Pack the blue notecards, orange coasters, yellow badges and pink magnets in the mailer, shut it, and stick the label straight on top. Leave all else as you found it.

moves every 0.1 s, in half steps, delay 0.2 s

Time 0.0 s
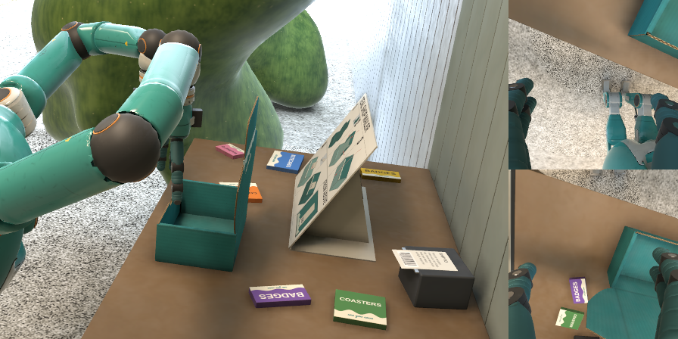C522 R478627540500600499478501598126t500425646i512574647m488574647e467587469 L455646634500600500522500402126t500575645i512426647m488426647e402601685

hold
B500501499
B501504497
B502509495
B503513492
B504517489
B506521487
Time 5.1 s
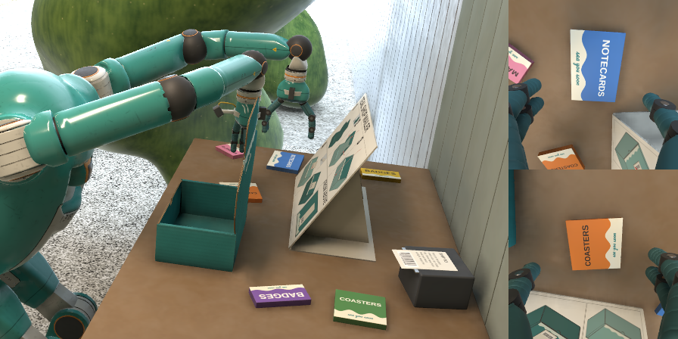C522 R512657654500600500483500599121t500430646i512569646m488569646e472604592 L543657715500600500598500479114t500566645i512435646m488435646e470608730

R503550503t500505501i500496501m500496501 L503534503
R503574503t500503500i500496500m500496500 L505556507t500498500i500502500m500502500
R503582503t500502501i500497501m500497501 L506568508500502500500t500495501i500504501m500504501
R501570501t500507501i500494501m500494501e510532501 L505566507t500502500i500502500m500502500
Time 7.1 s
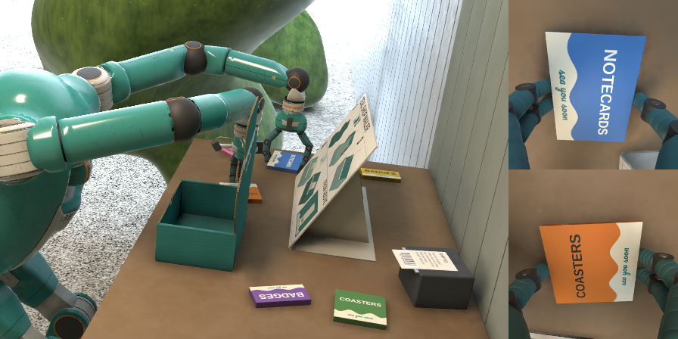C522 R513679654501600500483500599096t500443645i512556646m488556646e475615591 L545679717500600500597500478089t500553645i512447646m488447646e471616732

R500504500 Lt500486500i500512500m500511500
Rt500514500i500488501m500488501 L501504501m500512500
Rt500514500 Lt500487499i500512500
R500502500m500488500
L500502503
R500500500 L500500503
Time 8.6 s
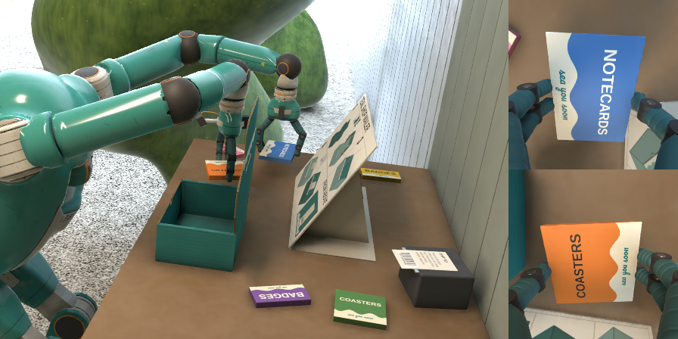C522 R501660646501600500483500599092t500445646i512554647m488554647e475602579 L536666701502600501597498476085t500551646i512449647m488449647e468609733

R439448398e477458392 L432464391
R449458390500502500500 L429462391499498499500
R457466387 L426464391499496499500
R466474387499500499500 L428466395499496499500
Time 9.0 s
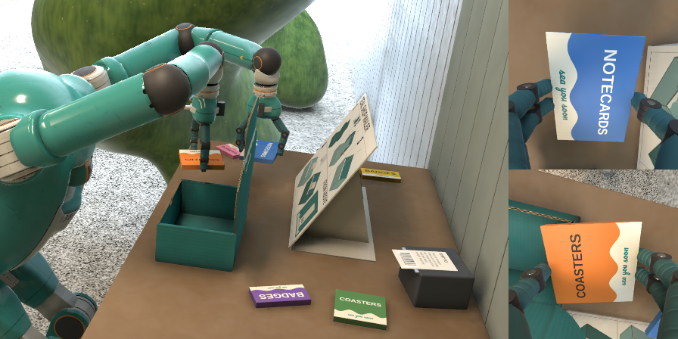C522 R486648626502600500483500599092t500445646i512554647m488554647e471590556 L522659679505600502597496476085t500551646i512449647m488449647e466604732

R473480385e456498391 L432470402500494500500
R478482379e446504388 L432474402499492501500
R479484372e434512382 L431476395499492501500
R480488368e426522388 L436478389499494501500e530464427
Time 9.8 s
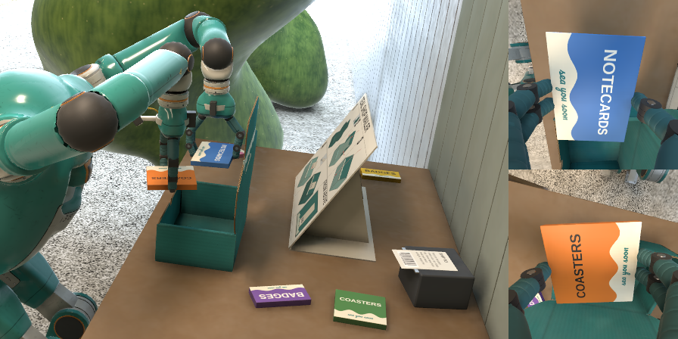C522 R474640573503600501484500599092t500445646i512554647m488554647e446593508 L492648634505600502599495486085t500551646i512449647m488449647e475591710

R486492373497500503500e411536443 L496506374497498503500e522498382
R492494400 L510510374496498504500
R494498432 L521514380
R497500468499500501500 L524512406499500501500
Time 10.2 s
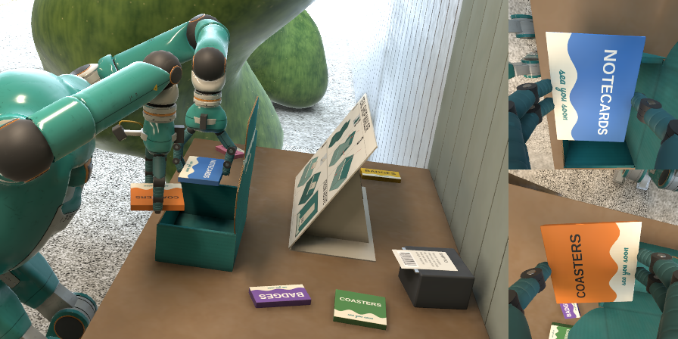C522 R470638546501600501484500599092t500445646i512554647m488554647e425601492 L489649607502600501599498488085t500551646i512449647m488449647e481589685

R501498490 L520508437499500501500
L513504471
hold
R499500501 L501500501
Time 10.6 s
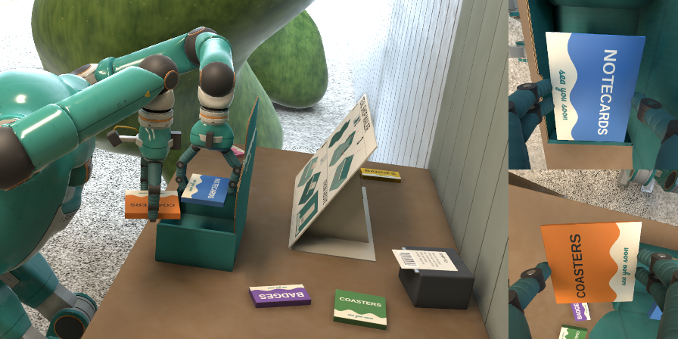C522 R469638539500600500483500599092t500445646i512554647m488554647e419603489 L492651589500600501599500488085t500551646i512449647m488449647e482593664

hold
R500500500 L500502500
L500516500
L499534501
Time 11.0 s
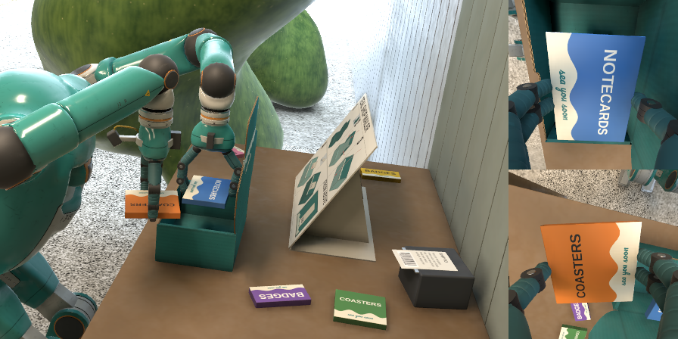C522 R469638539500600500483500599092t500445646i512554647m488554647e419603489 L493651589500600500599500488085t500551646i512449647m488449647e482593663

L499556501
L499572504
L499578504500502500500
L497576503
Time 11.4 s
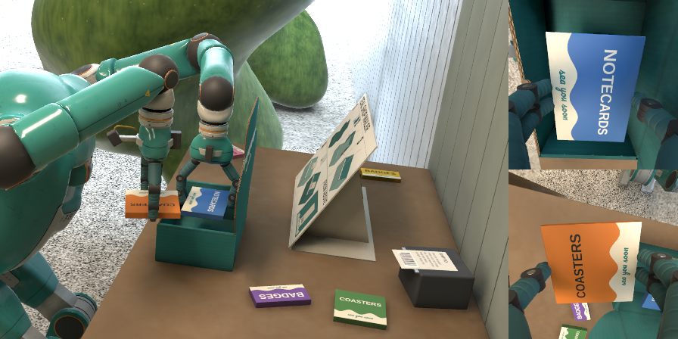C522 R469638539500600500484500599092t500445646i512554647m488554647e419603489 L492660589500600500599500488085t500551646i512449647m488449647e483596663

L499564501
L499548501e506516497
L499532501
L500518500t500490500i500508500m500508500
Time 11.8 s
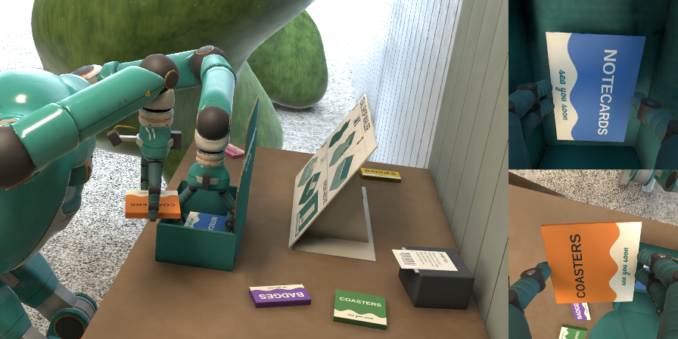C522 R469638539500600500484500599092t500445646i512554647m488554647e419603489 L492675589500600500599500487085t500551646i512449647m488449647e486603664

Lt500497500i500503500m500503500
Lt500501500i500499500m500499500
L500502500t500502500i500498500m500498500
Lt500503500i500496500m500496500
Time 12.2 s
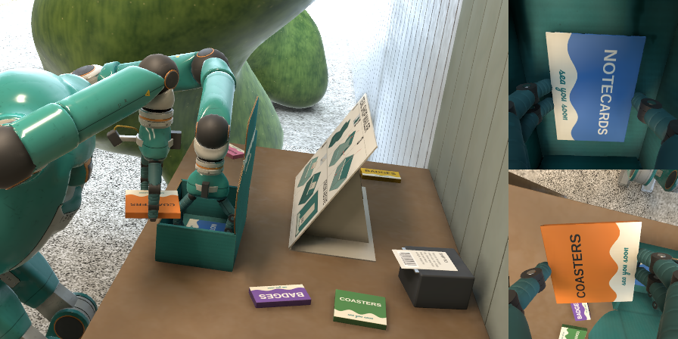C522 R469638539500600500484500599092t500445646i512554647m488554647e419603489 L492679590500600500599500487086t500552646i512449647m488449647e487605663

Lt500503500i500495500m500495500
Lt500503500i500495500
Li500496500m500496500
Li500497500
Li500497500
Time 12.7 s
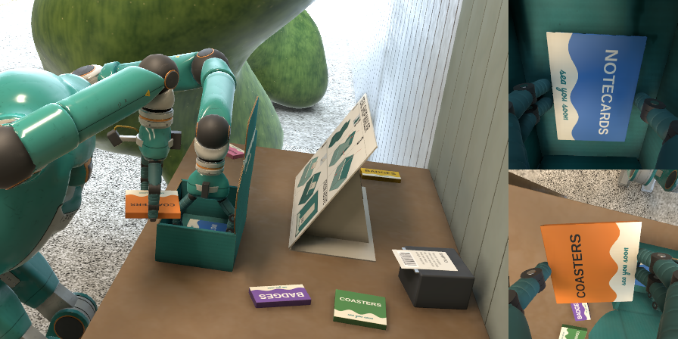C522 R469638539500600500484500599092t500445646i512554647m488554647e419603489 L492679589500600500599500487095t500556646i512444647m488444647e487605663

hold
L500502500m500501500
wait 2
L500500500m500501500
L500484500
L500462500i500499500
L500432500t500501500i500502500
L499412501
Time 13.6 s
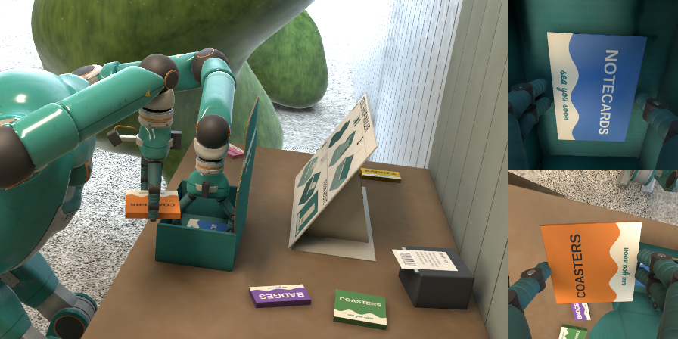C522 R469638539500600500484500599092t500445646i512554647m488554647e419603489 L492678590500600500599500487097t500557646i512442647m488443647e487604663

L495410512500496500500
L487416529500492503500
L479438565499484504500
L476456600499474504500
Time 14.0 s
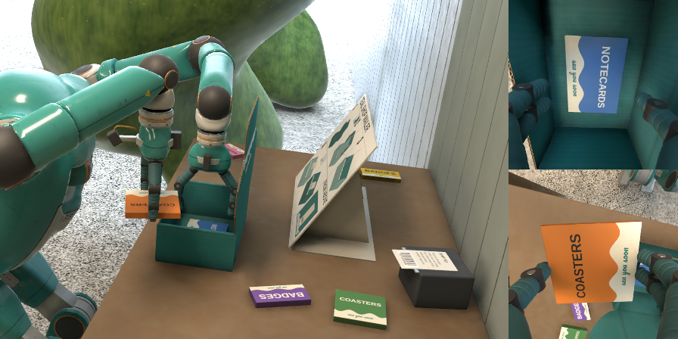C522 R469638539500600500484500599092t500445646i512554647m488554647e419603489 L492661590500600500599500488097t500557646i512443647m488443647e484597665

L485470622499468507500e482476622
L501478629499468507500e475486627
L518484628499472507500
L531488623500476506500
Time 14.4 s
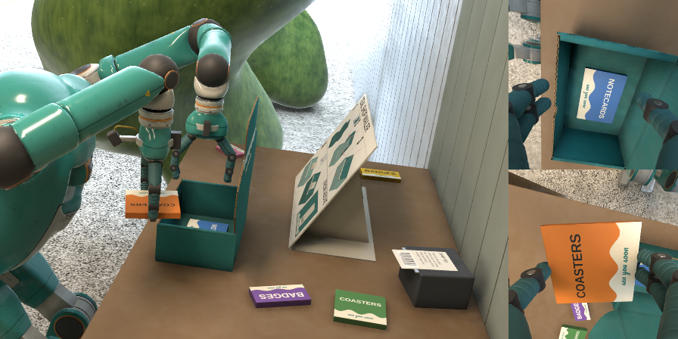C522 R469638539500600500483500599092t500445646i512554647m488554647e419603489 L488650609497600498600503505097t500557646i512443647m488443647e481590685

L540492619500478506500
L547492617500478503500
L553492617500480503500e462516579
L557494618499482501500e462516568
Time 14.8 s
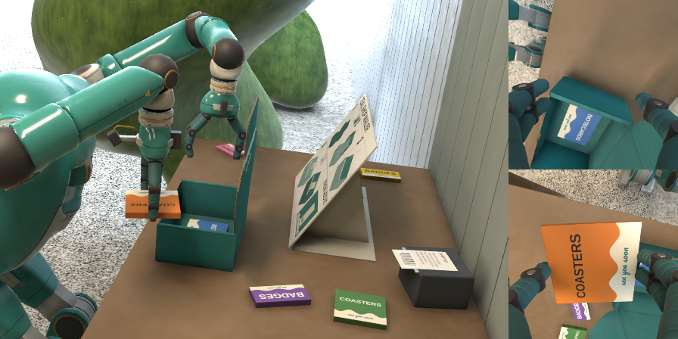C522 R469638539500600500484500599092t500445646i512554647m488554647e419603489 L493647633494600497597506522097t500557646i512443647m488443647e476592710

L563496615500482500500e467518557
L566498615501482499500
L568498615501484499500
L567500613501484499500
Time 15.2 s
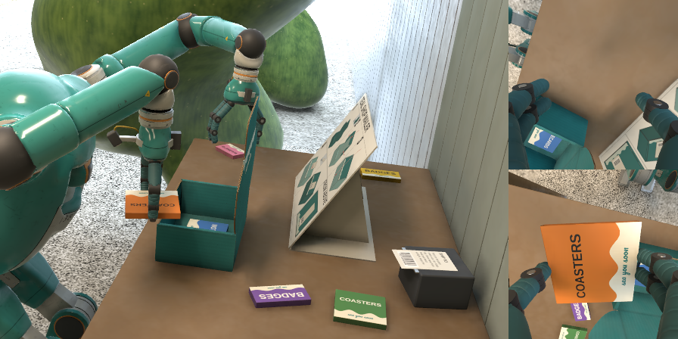C522 R469638539500600500484500599092t500445646i512554647m488554647e419603489 L507646661493600494592509538097t500557646i512443647m488443647e468596726

L567502613503482497500
L565504612503482497500
L564506611504482498500e501506501
Rm500488501 L561510611506482497500
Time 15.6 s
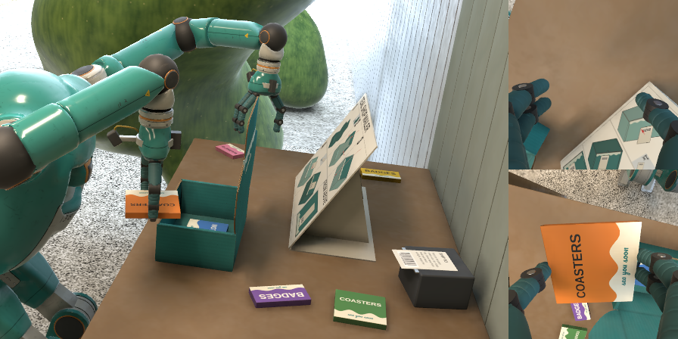C522 R469638539500600500484500599092t500445646i512554647m488554647e419603489 L522645685495600493587508549097t500557646i512443647m488443647e465600732

L560512609506480497500
L557516609506480497500
L555520608507480495500
L549524603508480497500
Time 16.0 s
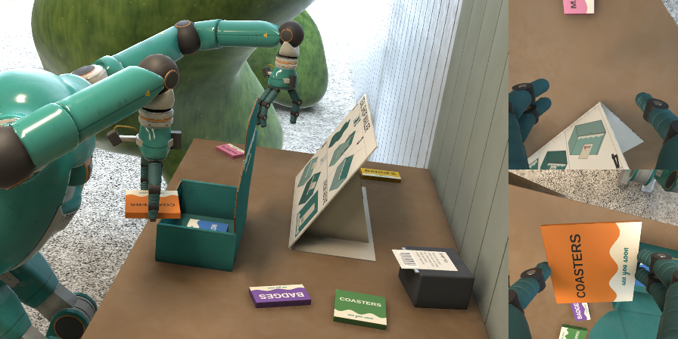C522 R469638539500600500484500599092t500445646i512554647m488554647e419603489 L536647709497600495579506561097t500557646i512443647m488443647e466603732

L539522582508482497500
L526516554506488497500
L514508526
L506502508
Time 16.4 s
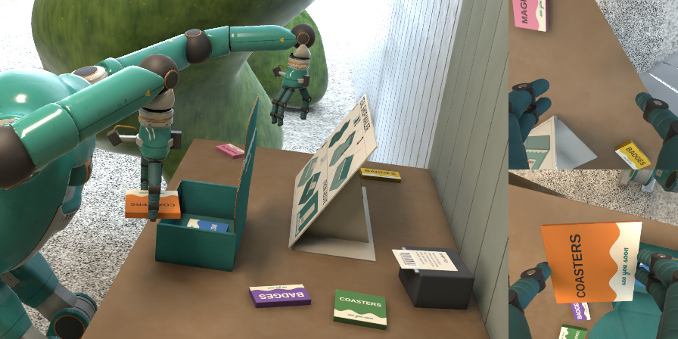C522 R469638539500600500484500599092t500444646i512554647m488554647e419603489 L546652730498600498570502572097t500557646i512443647m488443647e474607725

hold
L501500499
B501501499
B504504495
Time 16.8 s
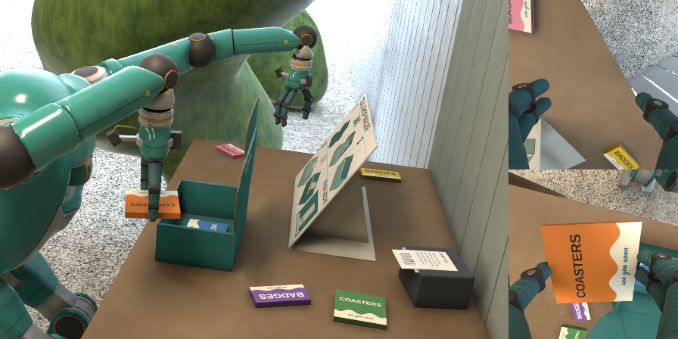C522 R469638539500600500484500599092t500444646i512554647m488554647e419603489 L548653734499600500568501573097t500557646i512443647m488443647e476608723

B512510487
B521517478
B528524470
B534529463
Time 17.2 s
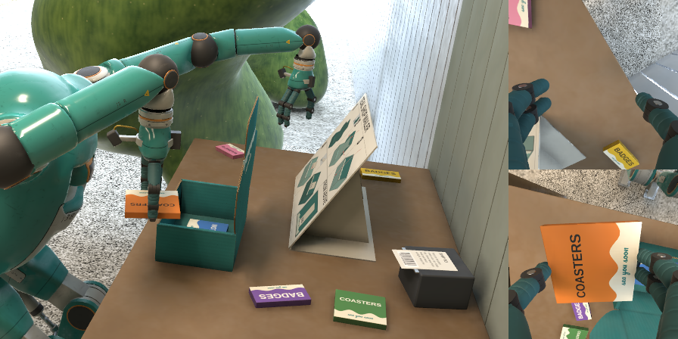C522 R469638539500600500485500599092t500444646i512554647m488554647e419603490 L552652732500600500569500572097t500557646i512443647m488443647e480608723

B537531459
B539532458
B538531459
B535528463
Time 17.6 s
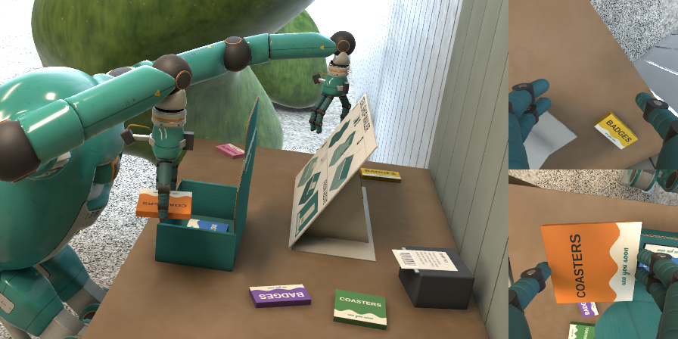C522 R476638541500600500496500600092t500444646i512554647m488554647e420603497 L578653724500600500576500565097t500557646i512443647m488443647e504608722

B530524467
B523519474
B515513483
hold
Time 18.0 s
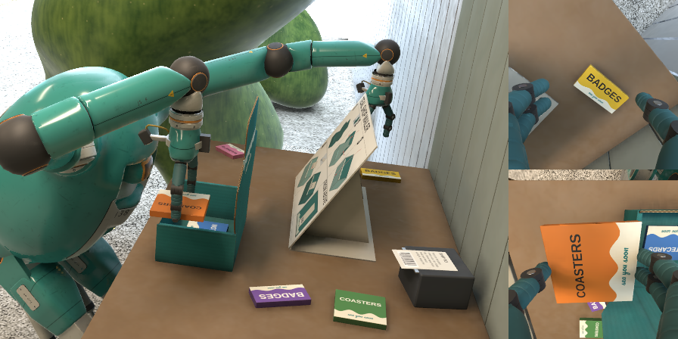C522 R483638541500600500507500600092t500444646i512554647m488554647e422603504 L605653712499600500583501555097t500557646i512443647m488443647e532608718

hold
hold
hold
hold
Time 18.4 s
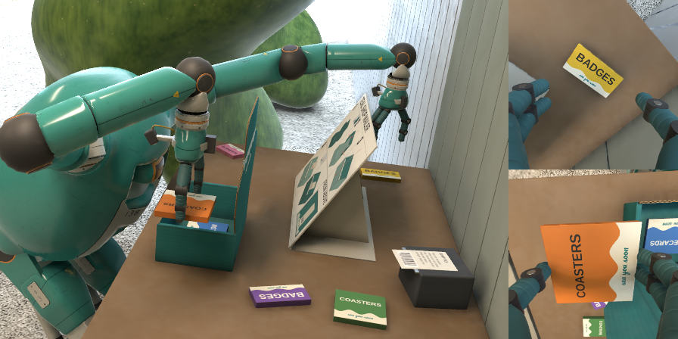C522 R484638541500600500510500599092t500444646i512554647m488554647e423603506 L612653708499600500585501553097t500557646i512443647m488443647e539608716

hold
hold
L500500500500488500500t500497500i500503500m500503500
L500504500500476500500t500495500i500504500m500505500
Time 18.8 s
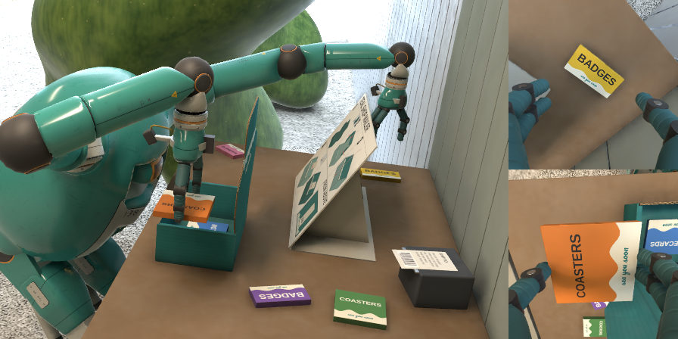C522 R484638541500600500510500600092t500444646i512554647m488554647e423603505 L611653708500600500585500553097t500557646i512443647m488443647e538608716

L503508500500458500500i500505500
L501508501500442500500i500505500m500505500
L501508499500434500500t500498500i500505500m500505500
L501510501500432500500i500504500
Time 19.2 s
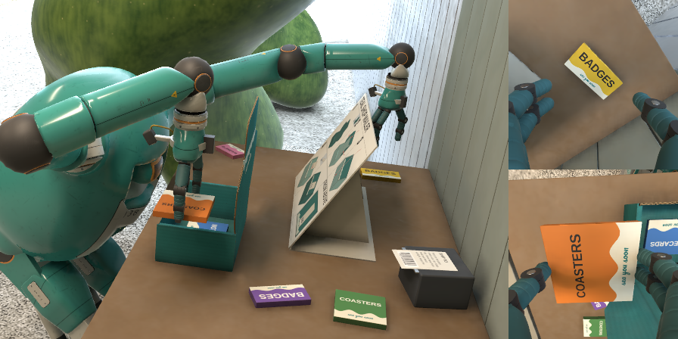C522 R484638541500600500510500600092t500444646i512554647m488554647e423603505 L612654708500600500574500567089t500554646i512447647m488447647e538608717

L503510500500432500500t500497500
L503508500500436500500t500497500
L501506499500450500500t500499500i500502500m500503500
L500504500500466500500t500494500i500506500m500506500
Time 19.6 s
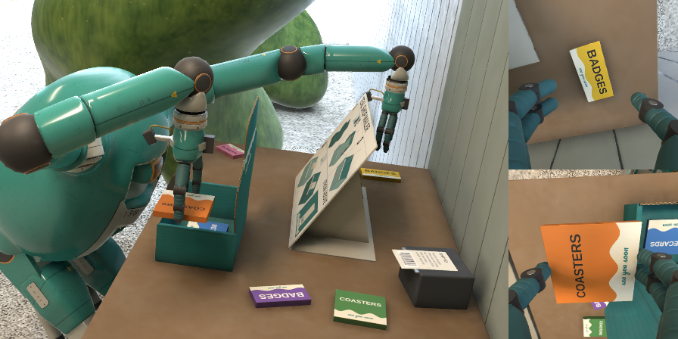C522 R484638541500600500510500600092t500444646i512554647m488554647e423603505 L612656708500600500533500594083t500551646i512452647m488452647e538609717

L500502500500482500500t500499500i500501500m500501500
Li500499500m500498500
L500500500
hold
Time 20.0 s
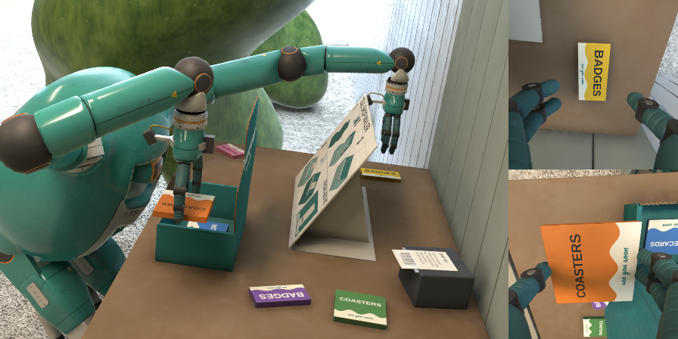C522 R484638541500600500510500600092t500444646i512554647m488554647e423603505 L612657708500600500506500600075t500547646i512455647m488455647e539610717

L500504500t500496500i500504500m500504500
L500524500t500495500i500505500m500505500
L500550500
L501572499t500499500i500501500m500501500
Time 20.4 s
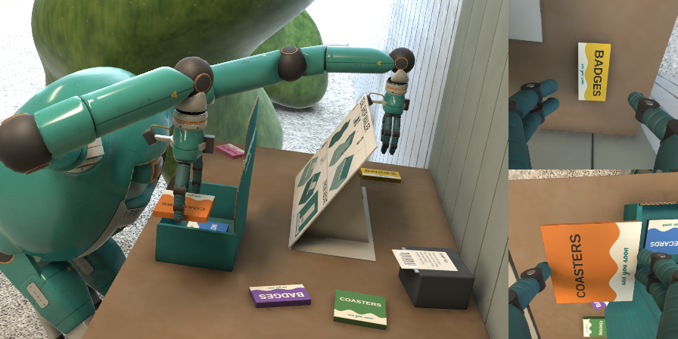C522 R484638541500600500510500600092t500444646i512554647m488554647e423603505 L612657708500600500506500600077t500548646i512454647m488453647e539610717

L501582499t500494500i500505500m500505500
L500570500t500498500i500502500m500502500
L500550500t500493500i500506500m500506500
L500532500501500499500t500502500i500498500m500499500
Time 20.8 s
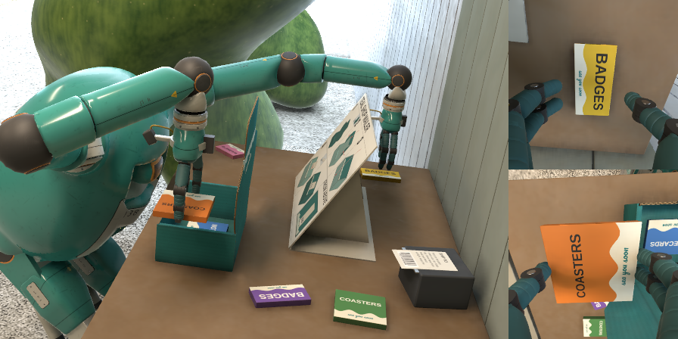C522 R484638541500600500510500600092t500444646i512554647m488554647e423603505 L612671707500600500506500600069t500543646i512458647m488458647e538615721

L500522500m500498500
L501512501
hold
Lm500498500
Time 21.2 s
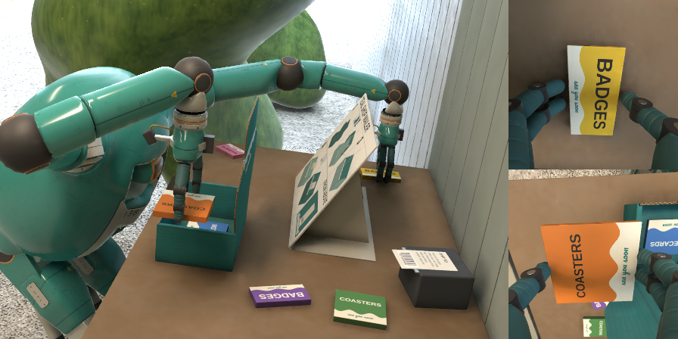C522 R484638541500600500510500600092t500444646i512554647m488554647e423603505 L612679707500600500506500600063t500541646i512460647m488460647e539618722

hold
Lt500496500i500504500m500504500
Lt500488500i500512500m500512500
L500502500t500488500
Lt500498500i500503500m500502500
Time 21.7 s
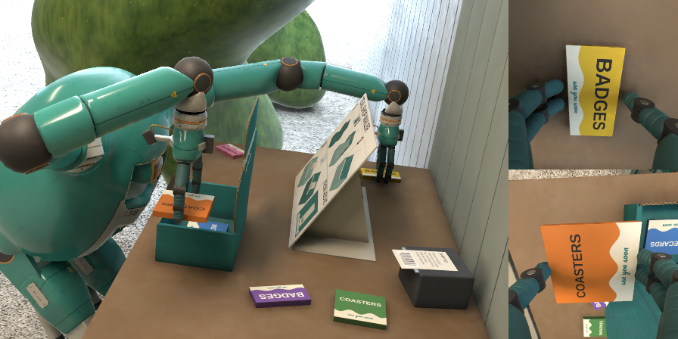C522 R484638541500600500510500600092t500444646i512554647m488554647e423603505 L612679707500600500506500600066t500542646i512459646m488459646e539618722

Lt500493498i500505499m500504499
Lt500488497i500508498m500508498
Lt500487497i500510498m500510498
Lt500487497i500511498m500511498
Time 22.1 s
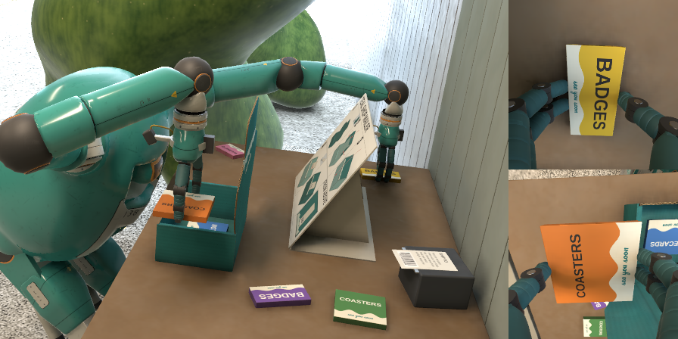C522 R484638541500600500510500600092t500444646i512554647m488554647e423603505 L612679707500600500506500600051t500534645i512466646m488466646e539618722

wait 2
L500500500
hold
L500496500
L500486500
L500470500
L499448501499502499500
L494428503499506499500
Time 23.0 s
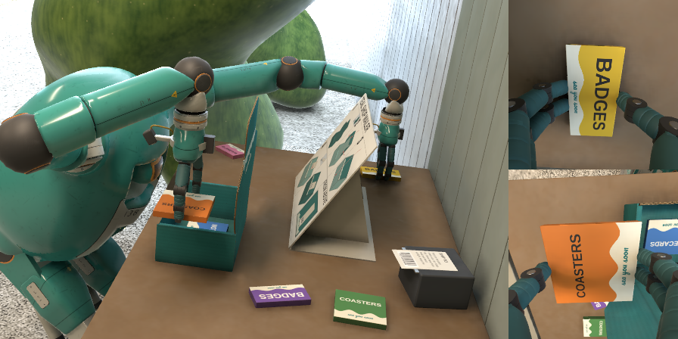C522 R484638541500600500510500600092t500444646i512554647m488554647e423603505 L612677707500600500506500600050t500533645i512467646m488467646e538618722

L486402503498510496500e479454514
L478386504497514492500e474444525
L469384504497516492500
L463390502497518492500
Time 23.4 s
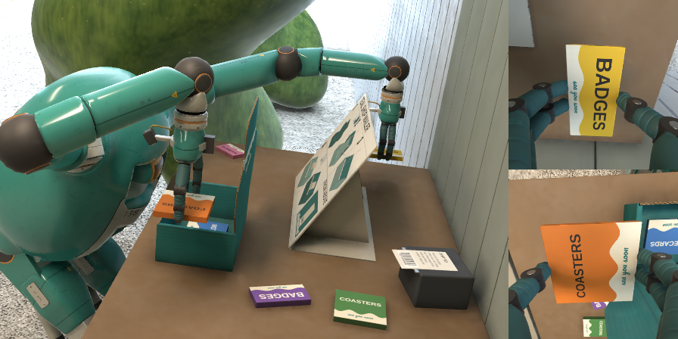C522 R484638541500600500510500600092t500444646i512554647m488554647e423603505 L610660708503600499511501599050t500533645i512467646m488467646e536611723

L453392495494520492500
L441390487491522492500
L430392473490526491500
L420404459488530489500
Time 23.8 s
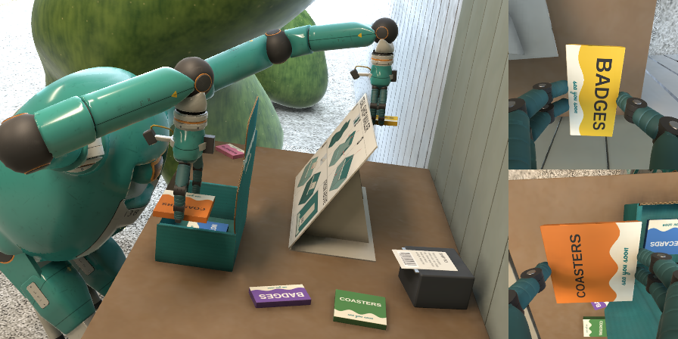C522 R484638541500600500510500600092t500444646i512554647m488554647e423603505 L602635708510599494525503597050t500533645i512467646m488467646e529602731

L419424447487530491500
L421444435488530495500
L419464420491530495500e481490515
L418478406494530497500e489494506
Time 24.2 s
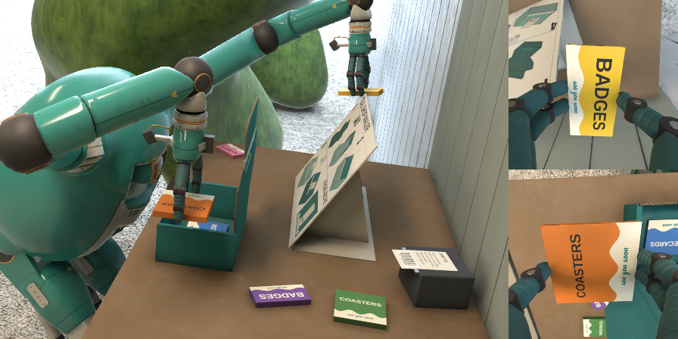C522 R484638541500600500510500600092t500444646i512554647m488554647e423603505 L584616699515597483546508589050t500533645i512467646m488467646e520598740

L422492396499530499500e505496491
L432508391501528501500
L443520391506524503500
L452526387509524505500
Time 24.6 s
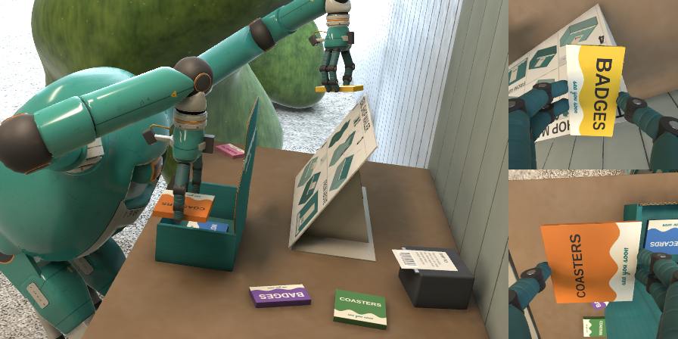C522 R484638541500600500510500599092t500444646i512554647m488554647e423603505 L567612679514597478564508576050t500533645i512467646m488467646e518597741

L461534380513524507500
L471540372517524508500e545470400
L483542373520522508500
L492540381520520508500
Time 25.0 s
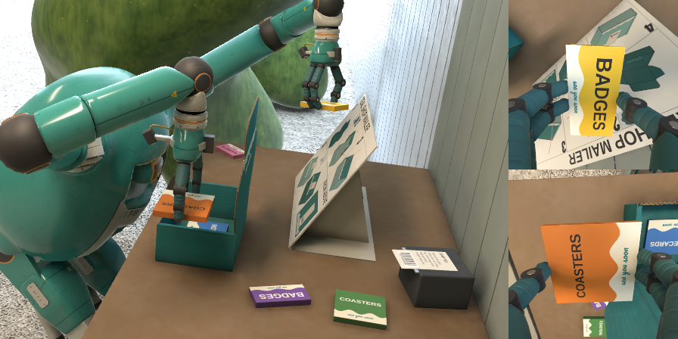C522 R484638541500600500510500600092t500444646i512554647m488554647e423603505 L556619654507599485577504564050t500533645i512467646m488467646e525593730

L500536408516516506500e527490394
L504526436512512505500e512492424
L503512467e504494460
hold
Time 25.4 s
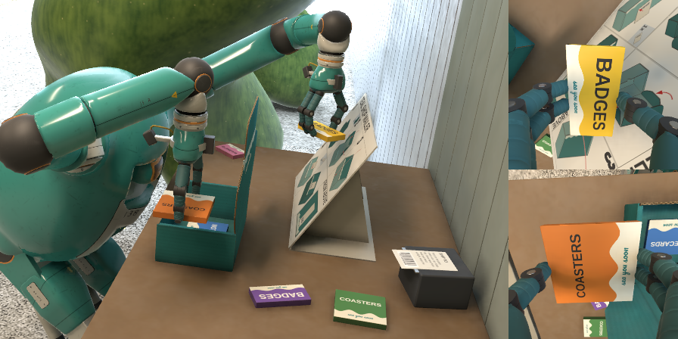C522 R484638540500600500510500600092t500444646i512554647m488554647e423603505 L555627632501600499584500554050t500533645i512467646m488467646e533589705

hold
hold
L500498500
R500492500e501498499 L500490500e504500498
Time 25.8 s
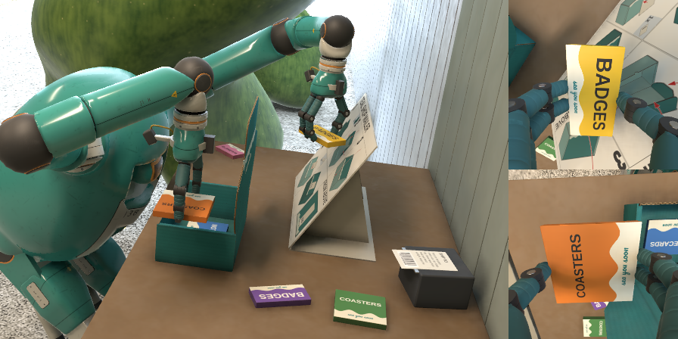C522 R484638541500600500510500600092t500444646i512554647m488554647e423603505 L555628630500600500585500552050t500533645i512467646m488467646e533588700

R500478500e504490498 L499476501e506496497
R499464501e507482498 L499464501e504486496
R499452501499500499500e510476498 L499452501e503478494
R499450501e507470498 L500448500e501470493
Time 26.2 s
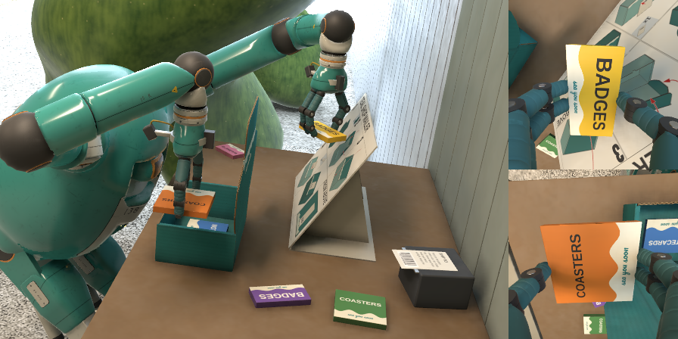C522 R484635541500600500510500599092t500444646i512554647m488554647e423602505 L555624630500600500585500552050t500533645i512467646m488467646e534588699

R500452500e503466500 L500452500501500499500e497464494
R500458500e501466501 L500458500e497464497
R500458500500500500500e501466501 L497456500e497464497
R500456500e499464501 L497454500499500499500e494462497
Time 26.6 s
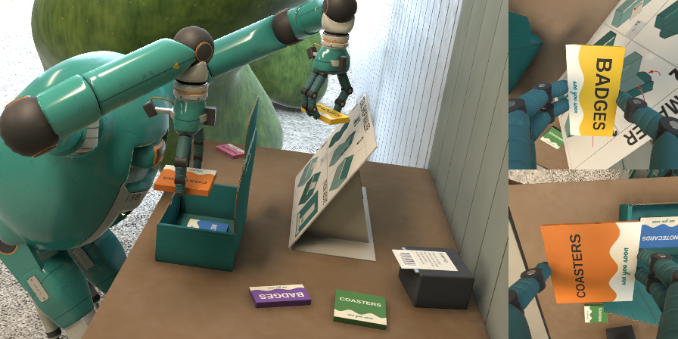C522 R484624541501600499510500599092t500444646i512554647m488554647e425596505 L554613630501600500585499552050t500533645i512467646m488467646e534581698

R500462500e499466501 L500462500e494466500
R499462501e500468500 L500462500e494464497
R499460501e499464501 L500458500e491458498
R500460500e497464503 L499460501e491458498
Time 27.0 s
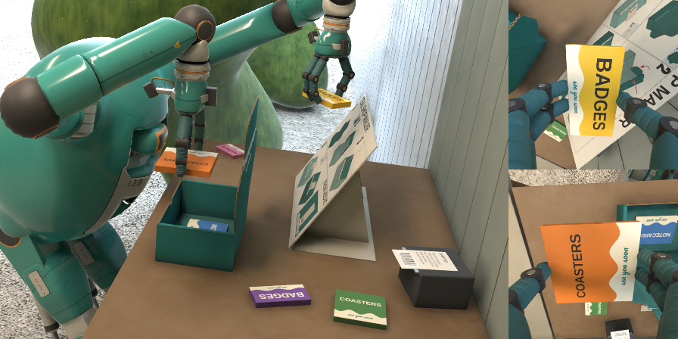C522 R484615541501600499510500599092t500444646i512554647m488554647e425588506 L554604630502600499585499552050t500533645i512467646m488467646e533574698

R500460500e500466503 L500462500e490462496
R500464500e500470503 L500464500e490464496
R501470499e500476503 L503472500e491466495
R503482500e500480503 L504486498501500501500e491472495
